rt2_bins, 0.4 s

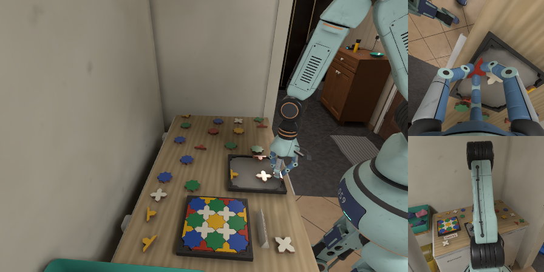R 303 -91 56, 0 3 -100, 100 3 0, 14, tips 0 -12 147, 16 9 147, -13 8 147. Base. Camera 513 549 591, 8 -85 -52, -100 -8 -1

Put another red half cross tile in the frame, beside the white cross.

0 128 128 121 128 128 128 254 128 128 128 128 128 128 128 128 128 128 128 128
